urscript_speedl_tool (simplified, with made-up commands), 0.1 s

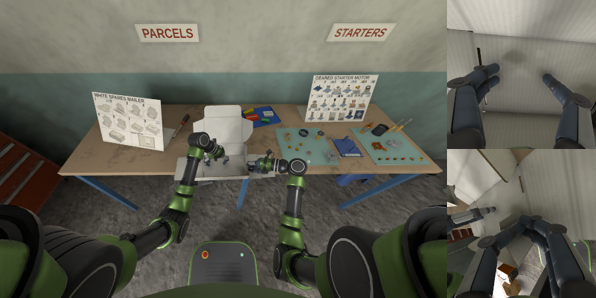R 137 689 403, -53 78 33, 79 59 -13, 0, tips 0 -2 143, 12 5 145, -12 4 146. L -41 719 451, -2 99 11, 100 1 2, 72, tips 0 45 146, 12 -43 147, -12 -45 147. Base. Head 0 53. Camera 1590, 0 79 61, 100 0 0

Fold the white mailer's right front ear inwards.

right: speedl(in_tool([-0.075, -0.082, 0.040, -0.33, -0.32, -0.06]), a=5)
right: rq_move(255)
right: set_thumb([0.000, 0.011, -0.001])
right: set_index([0.000, -0.003, 0.009])
right: set_middle([0.000, 0.000, 0.000])
left: speedl(in_tool([0.000, 0.000, 0.000, 0.00, 0.00, 0.00]), a=5)
left: rq_move(106)
left: set_thumb([0.000, 0.000, 0.000])
left: set_index([0.000, 0.000, 0.000])
left: set_middle([0.000, 0.000, 0.000])
set_base([0.000, 0.000, 0.00])
set_head([0.00, 0.00])
